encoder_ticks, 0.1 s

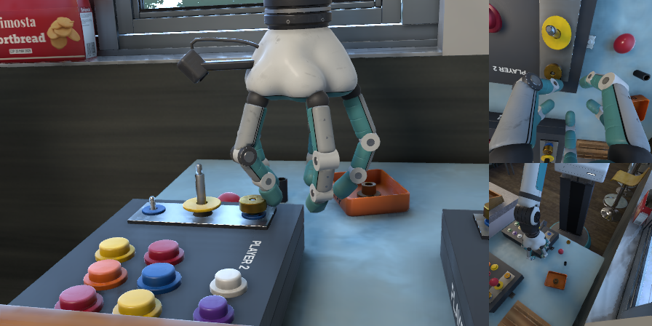R joints 0 54 86 0 40 -32, 661 2 873, 0 0 -100, 85 53 0, 55, tips 0 -33 145, 35 -11 147, 22 30 146, -22 30 146, -35 -12 146. Torso joints 765. Base. Camera 619 -515 1050, -2 96 -28, 100 1 -5
2047,2660,3026,2051,2505,1679,55,0,-33,145,35,-11,147,22,30,146,-22,30,146,-35,-12,146,765,0,0,2048

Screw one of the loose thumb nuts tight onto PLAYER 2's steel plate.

2049,2658,3032,2051,2500,1676,63,0,-44,148,35,-11,146,22,30,146,-22,30,146,-36,-12,146,765,0,0,2048
